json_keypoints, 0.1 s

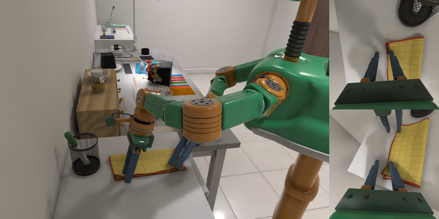R 252 270 31, 9 78 -62, 80 -43 -41, 30. L 342 384 25, 9 30 -95, 76 -64 -13, 30. Camera -5 765 523, 46 -74 -49, -84 -55 5
{"right": {"points": [240.8, 176.4, 105.5, 232.1, 280.6, 41.4, 272.3, 259.1, 20.7]}, "left": {"points": [331.1, 348.5, 138.8, 360.6, 368.0, 21.5, 322.9, 399.9, 27.9]}}

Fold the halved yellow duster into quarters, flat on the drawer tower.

{"right": {"points": [240.4, 176.8, 103.3, 230.6, 281.3, 40.0, 270.8, 260.4, 18.9]}, "left": {"points": [330.4, 350.6, 138.8, 358.6, 370.5, 21.2, 320.8, 402.2, 28.0]}}
